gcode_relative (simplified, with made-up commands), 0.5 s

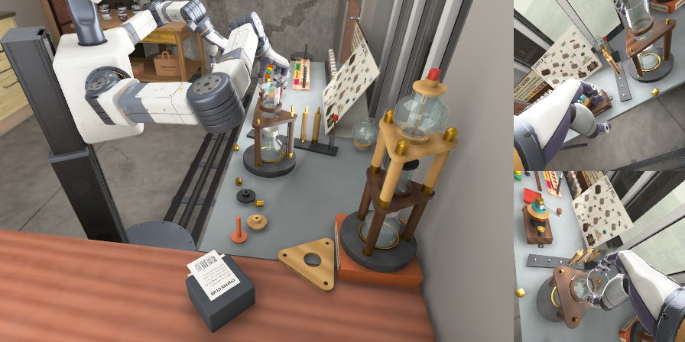R 544 -180 300, 0 0 -100, 97 26 0, 51, tips 15 13 125, 24 80 125, 7 79 126, -10 42 56, -22 42 51. L 470 110 273, -3 0 -100, -88 47 2, 45, tips 15 -17 125, 24 -77 126, 6 -77 125, -10 -40 66, -21 -39 60. Base. Camera 131 -1068 710, 30 73 -61, 93 -38 0

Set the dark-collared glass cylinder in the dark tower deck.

T1 G91 G1 X-0.4 Y0.3 Z-12.5 A-0.2 B-0.4 C0.0 S36.4
T2 G91 G1 X0.0 Y0.0 Z0.0 A0.0 B0.0 C0.0 S45.4
